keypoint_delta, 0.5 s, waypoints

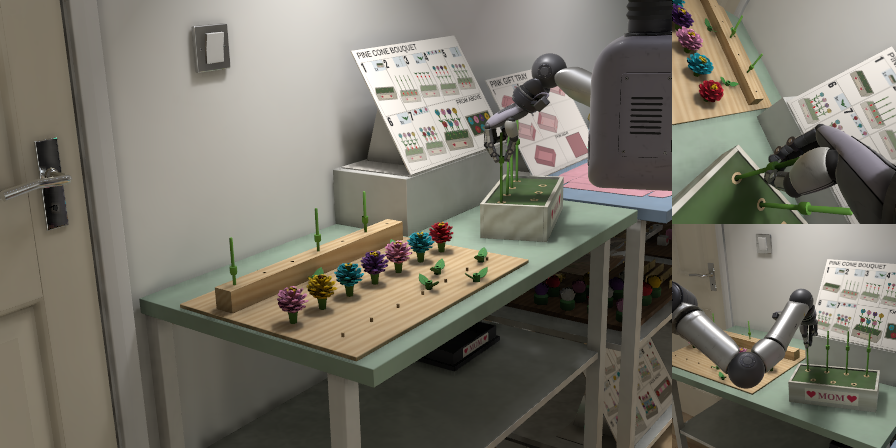R 329 378 1799, 1 100 2, -94 0 35, 6, tips 13 26 105, 21 45 106, 6 44 106, -8 35 49. Base. Camera 1311, -1 27 96, 100 5 0

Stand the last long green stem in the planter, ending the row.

R500500500508500497492500503t500495500i500505500m500505500r500500500 B500500500
